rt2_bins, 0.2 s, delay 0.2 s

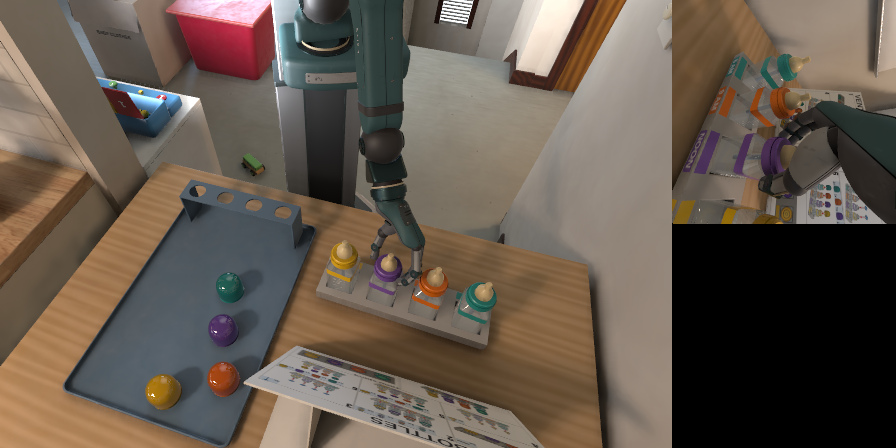R 611 55 131, 25 -34 -91, 82 58 1, 58, tips 15 10 125, 21 83 126, 4 83 125. Base. Camera 1001 -118 812, -59 10 -80, 14 99 2

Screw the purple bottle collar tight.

0 128 128 128 137 137 118 128 128 129 128 128 127 128 128 128 128 128 128 128
